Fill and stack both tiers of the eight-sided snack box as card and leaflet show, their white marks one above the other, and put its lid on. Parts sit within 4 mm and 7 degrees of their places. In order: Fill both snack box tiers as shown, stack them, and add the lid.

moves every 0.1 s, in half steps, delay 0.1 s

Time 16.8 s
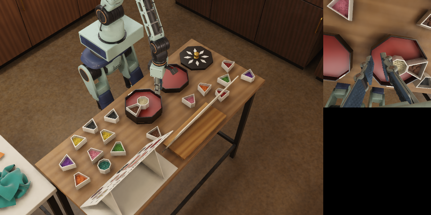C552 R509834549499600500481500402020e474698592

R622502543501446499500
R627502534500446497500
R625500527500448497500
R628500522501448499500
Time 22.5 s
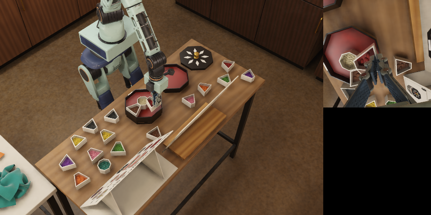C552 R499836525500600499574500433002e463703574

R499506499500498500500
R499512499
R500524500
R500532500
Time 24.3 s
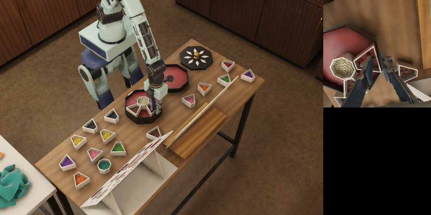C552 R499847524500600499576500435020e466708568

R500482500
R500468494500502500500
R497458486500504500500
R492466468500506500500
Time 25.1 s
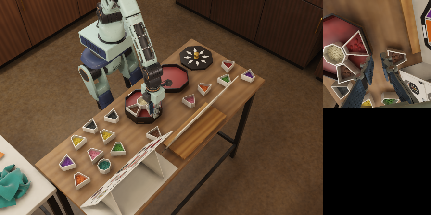C552 R495843508500600501568501427020e465712563

R489540456499510499500
R494522478
hold
hold
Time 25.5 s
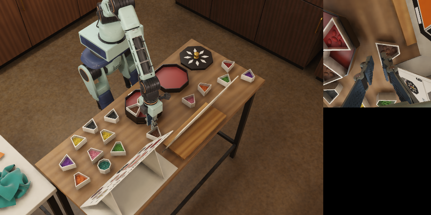C552 R493848502500600501565500424020e465718557

R500500500
hold
R500506500
R501516499
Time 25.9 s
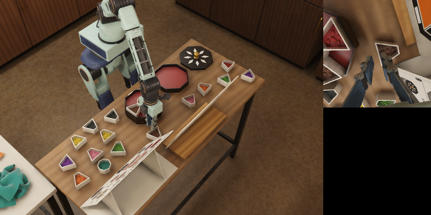C552 R493849502500600500565500424020e465718557

R503528497500502500500
R504534496
R503530497
R501518499
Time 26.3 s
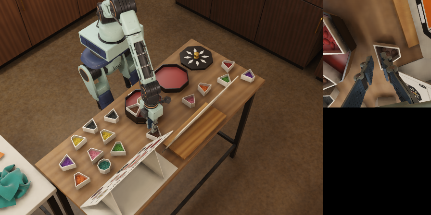C552 R494855501500600500564500423020e467722554

R500510500499500501480
hold
R501500501500500500500
hold
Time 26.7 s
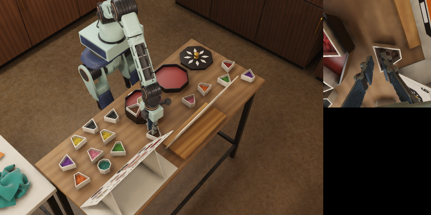C552 R494857501500600500564500423020e467722554

R500500500
hold
hold
hold
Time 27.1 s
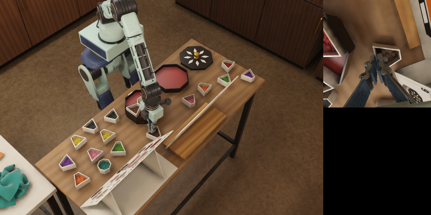C552 R494857501500600500564500423002e467722554

R500490503500502500500
R503474506500504500500
R512446522500520500500
R526414549500542500500
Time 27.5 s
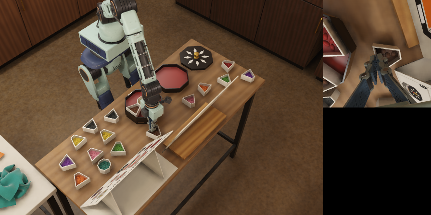C552 R495851503500600500559500419002e467718558

R535398580499562501500
R536400608501582501500
R525424625503592503500
R508456631503596503500
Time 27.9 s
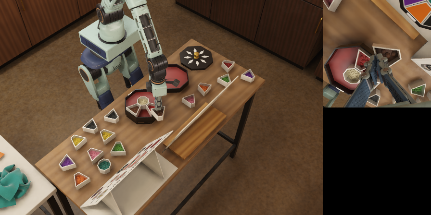C552 R502831525500600499506499400002e469701581

R491488632501596501500
R474512624501592501500
R469528600503576500500
R476536563503552500500
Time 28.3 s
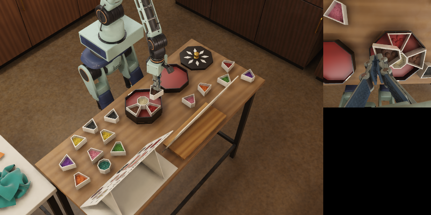C552 R499832551500600499443499418002e467694597

R487530529501528501500
R495514509
R499502501
hold
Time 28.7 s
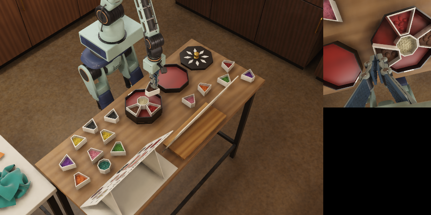C552 R497836554500600500434500425002e468695597

hold
R503506500
R503514500
R503524500
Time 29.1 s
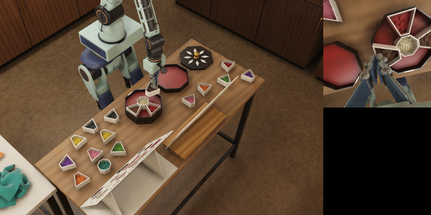C552 R497837554500600500434500425002e470695596

R503532500
R500536500500498500500
R500536500
R499528501
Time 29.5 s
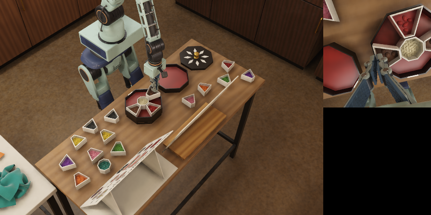C552 R498845554500600500434500425002e474699591

R499516501
R500506500
hold
hold
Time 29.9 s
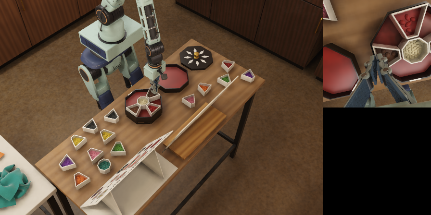C552 R497847555500600500434500425002e475700589

R500500500
hold
hold
hold
R500500500500500500514
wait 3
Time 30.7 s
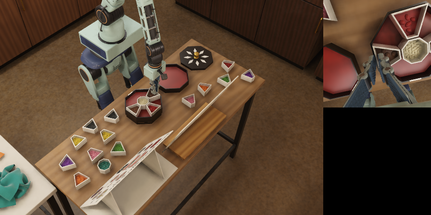C552 R497847555500600500434500425019e475700589

R500496500
R500482500
R504468501500502500500
R516460509500506500500
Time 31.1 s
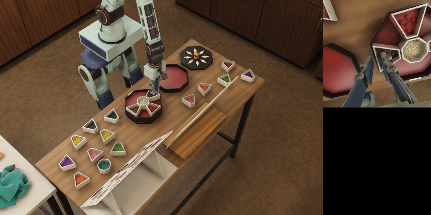C552 R498844555500600500434500425020e473698592

R539464520500512500500
R566480535500520500500
R589496548501528501500
R607502559501538501500
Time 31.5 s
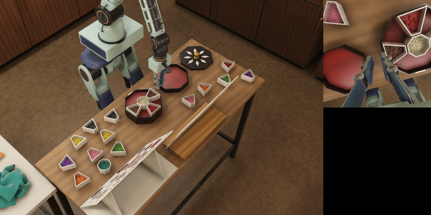C552 R508838560500600500426500433020e477697599

R618502564500546500500
R619502566499552499500
R619502566500556500500
R619500566500558500500
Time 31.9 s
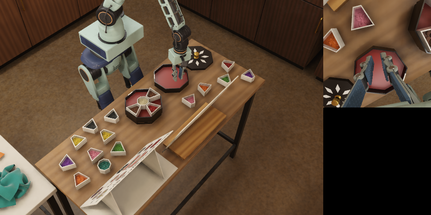C552 R533838574499600500407499463020e490702609

R621500567499558499500
R619500566499556499500
R618502564500556497500
R621502564500558497500
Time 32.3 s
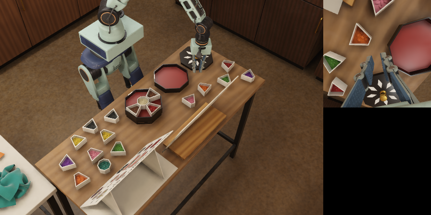C552 R560838588499600500400499505020e504712620

R618502564500556497500
R619502566500554497500
R618512564499550499500
R609534559499540499500
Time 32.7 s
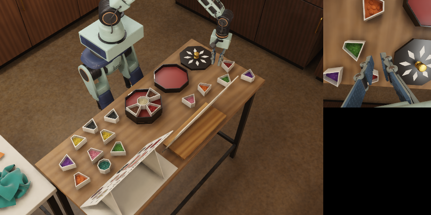C552 R586838602499600500411499545020e517728629

R591548550500528497500
R559546528501516496500
R532534513
R511516502500502497500
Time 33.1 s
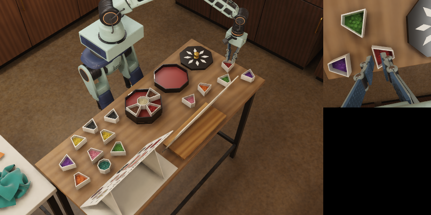C552 R603848612499600500420499560020e525744631

hold
R500500497501500499500
hold
hold
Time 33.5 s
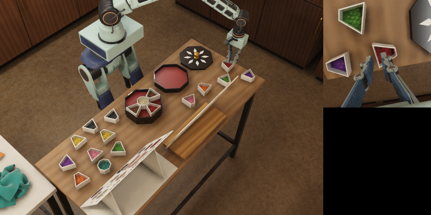C552 R603849612500600500420500561020e525745630

hold
R503510500
R506522503
R506532503
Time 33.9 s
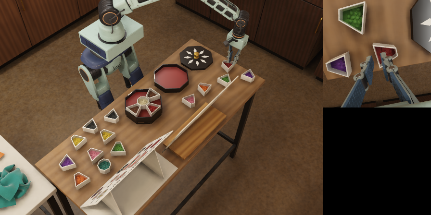C552 R604851612500600500420500561020e526746630

R506532503
R503524500
R500514500500500500480
R500506500
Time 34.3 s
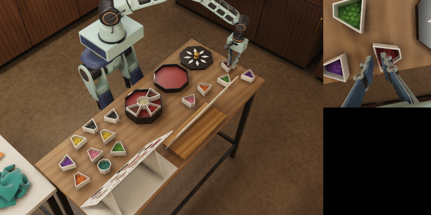C552 R605856612500600500420500561018e527750630

hold
hold
hold
hold
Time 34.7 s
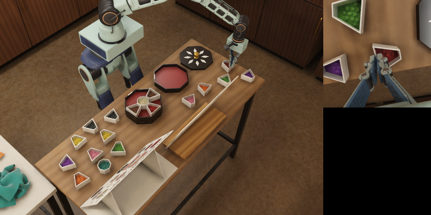C552 R605856612500600500420500561002e527750630

R500498500
R497486500500498500500
R490468496500496500500
R471440487500488500500
R448418476500478500500
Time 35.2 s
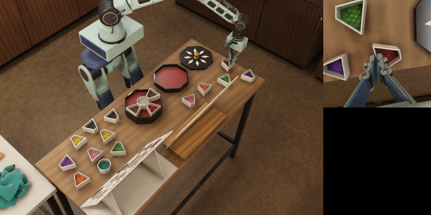C552 R602850611500600500418500557002e524743630

R420420466500466500500
R398436456500454503500e436394489
R385462450500442503500
R381484446500430503500
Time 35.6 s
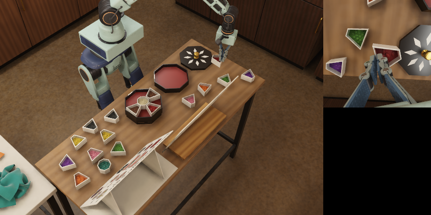C552 R581836602501600500404501527002e511720627

R378496446500420503500
R380498447500412503500
R380498447500408503500
R380498447500406503500
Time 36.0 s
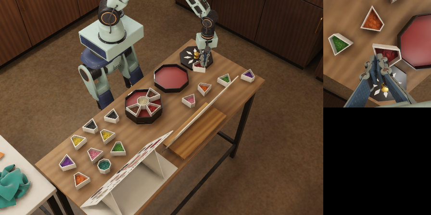C552 R555836590501600500407501463002e496706616

R380498447501408501500
R380500447501408501500
R382500447500408503500
R382498447500406503500
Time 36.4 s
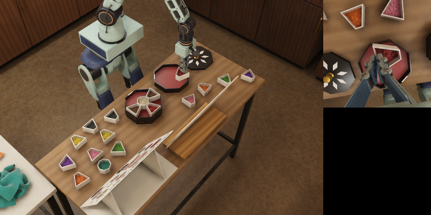C552 R529836579501600500452500412002e481697606

R381498449501408501500
R381500449501408501500
R381500448500406500500
R382498447499410501500
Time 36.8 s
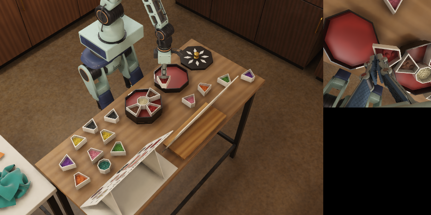C552 R503836568501600500520500402002e465693599

R381498449499418501500
R384500448499428501500
R391500452499446501500
R404500456499462501500
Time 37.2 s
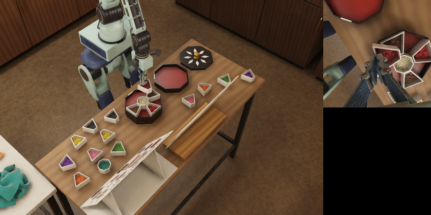C552 R477836557501600500567499426002e453691596

R434500468500478503500
R464500483500488503500
R487500493
hold
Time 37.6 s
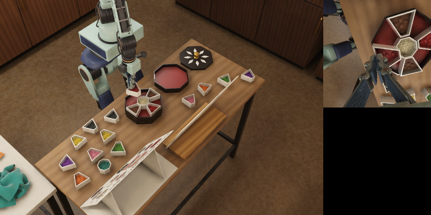C552 R467836553500600500575500434002e450691595

hold
hold
hold
R499504499
R499512499
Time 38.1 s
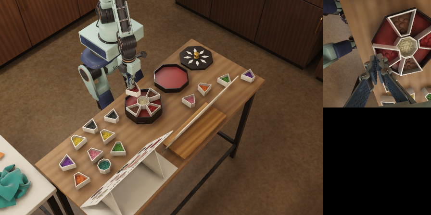C552 R467836553500600500575500434002e450691594

R499524499
R499534499e519514468
R500538500
R500534500
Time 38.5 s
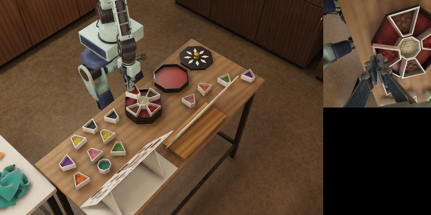C552 R467842553500600500575500433002e454694588

R500526500
R500516500
hold
R499502501
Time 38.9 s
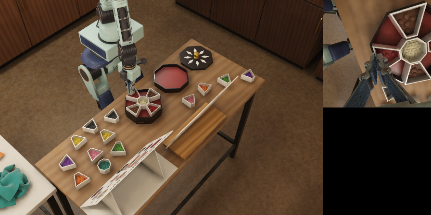C552 R467847552500600500575500434002e455696584

hold
R500500500
R500500500500500500514
hold
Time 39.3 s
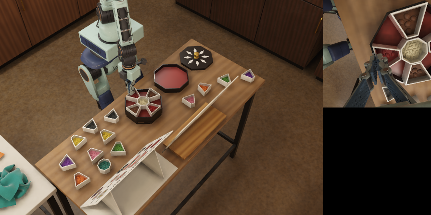C552 R467847553500600500575500434002e455696584

hold
hold
R500498500
R500488500
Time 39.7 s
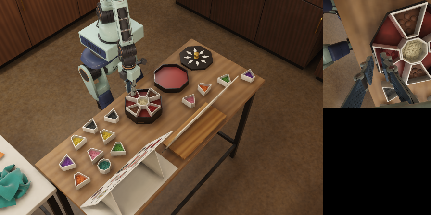C552 R467847553500600500575500434020e455696584

R500476497
R497472492
R492478479
R483488454
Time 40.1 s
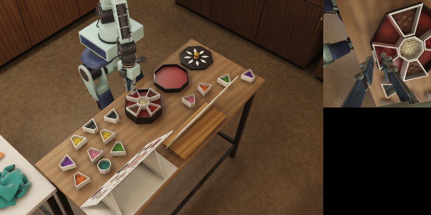C552 R467842551500600500575500434020e453694588

R474496429500502500500
R465502406
R458502390500504500500
R454502383500504500500
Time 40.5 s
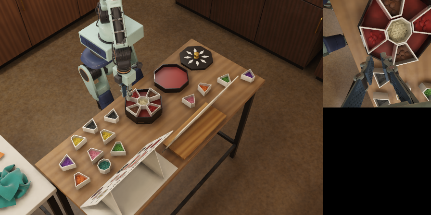C552 R460841535500600500574500433020e449698578

R454500383500504500500
R455500384499504501500
R457504385497504500500
R460516394497504500500e488550440
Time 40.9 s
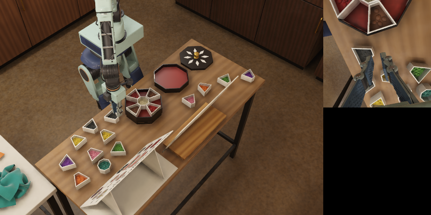C552 R450841509500600501572501430020e444707564

R465530409e493554441
R478534438497502500500
R488530466
R497518489
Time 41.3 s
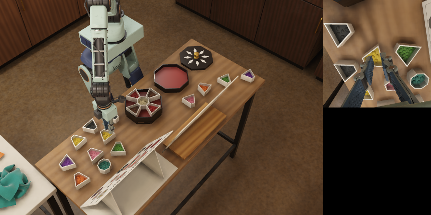C552 R443847492500600501570501429020e443717554

R500506497
hold
hold
R501510499
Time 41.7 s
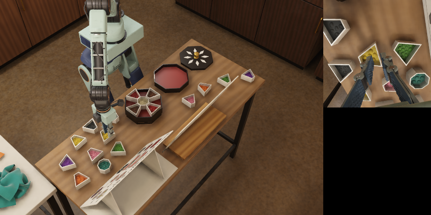C552 R443849491500600500570500429020e443717553

R501522496
R501530496500498500500
R500532497
R500526500
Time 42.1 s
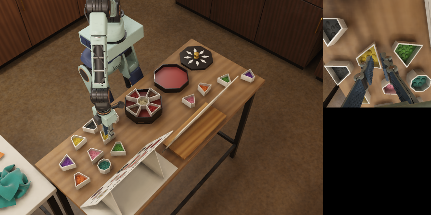C552 R443853491500600500571500430020e443721550

R500514500500500500480
R500506500
hold
hold
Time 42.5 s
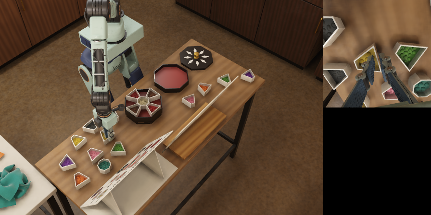C552 R443856491500600500571500430003e443722549

hold
hold
R500496500
R504486501500502500500
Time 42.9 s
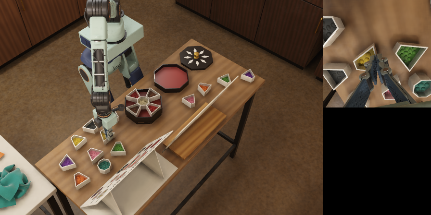C552 R443856491500600500571500430002e443722550

R509470505500504500500
R525442518500512500500
R545420531500522500500
R571420547501536501500
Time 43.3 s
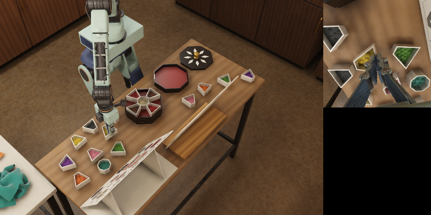C552 R449845494500600499564499423002e446713557

R591438561501546501500
R604462568501556501500
R607484570501558501500
R598496565503554500500
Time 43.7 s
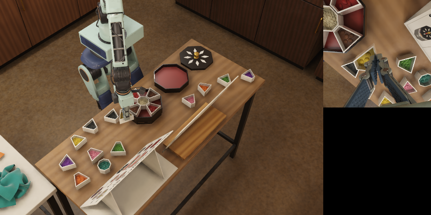C552 R470836508500600499530499405002e459705570

R588500558503546500500e553492537
R559500539503528500500
R532500522500514500500
R510500507
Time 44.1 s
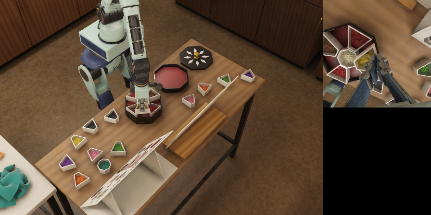C552 R484836517500600500507500400002e467703576

hold
hold
R501506499
R503512500
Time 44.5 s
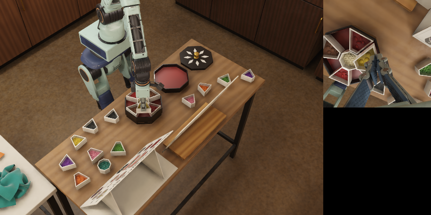C552 R484836517500600500506500400002e467703576

R501524499
R500534500
R500538500
R500534500
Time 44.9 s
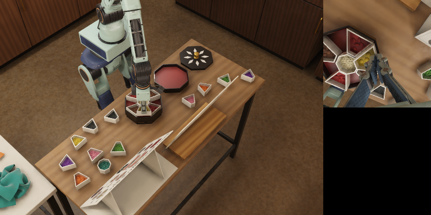C552 R484843517500600500506500400002e469706572

R500526500
R499516501
R499506501
R500502500
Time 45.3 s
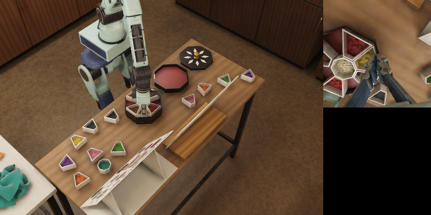C552 R484847517500600499506499400002e469708570

hold
hold
R500502500500498500514
hold
hold
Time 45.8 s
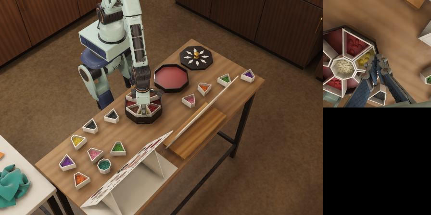C552 R484847517501600499507499400010e469708570

hold
hold
hold
R500492500
R500480500
